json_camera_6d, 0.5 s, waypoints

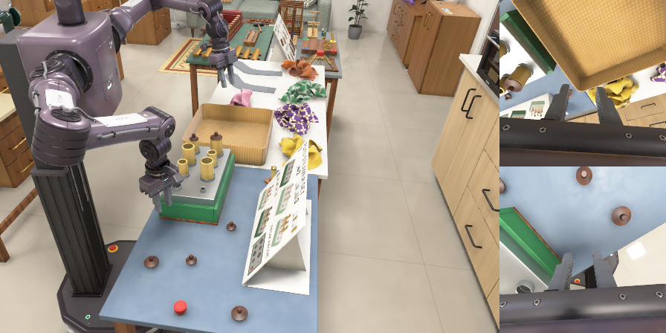R -258 114 1170, -3 81 59, -62 45 -65, 28. L -85 -330 1545, 17 89 42, 65 -43 63, 36. Base. Camera 937, 3 -81 -58
{"right": {"position": [-0.258, 0.114, 1.170], "rotation": [0.785, 0.380, -0.489, -0.619, 0.446, -0.647], "gripper": 0.028}, "left": {"position": [-0.085, -0.330, 1.545], "rotation": [-0.742, -0.166, 0.650, 0.648, -0.426, 0.631], "gripper": 0.036}, "base": [0.000, 0.000, 0.000]}

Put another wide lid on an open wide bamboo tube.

{"right": {"position": [-0.292, 0.218, 1.141], "rotation": [0.787, 0.376, -0.489, -0.616, 0.441, -0.652], "gripper": 0.028}, "left": {"position": [-0.086, -0.329, 1.545], "rotation": [-0.744, -0.173, 0.646, 0.647, -0.427, 0.631], "gripper": 0.036}, "base": [0.000, 0.000, 0.000]}
